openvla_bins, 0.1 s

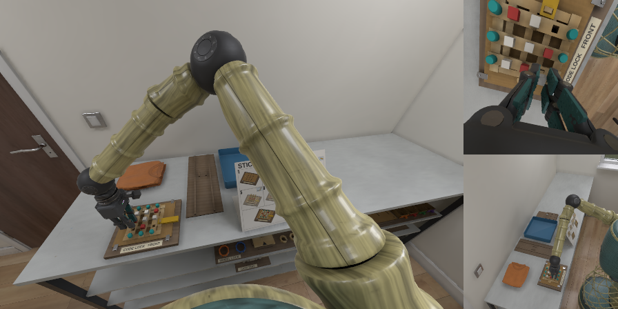R -405 263 602, 0 80 60, 19 58 -79, 14. Base. Camera 1501, 0 -80 -60

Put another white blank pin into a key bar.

129 128 129 127 127 129 1 128 128 128
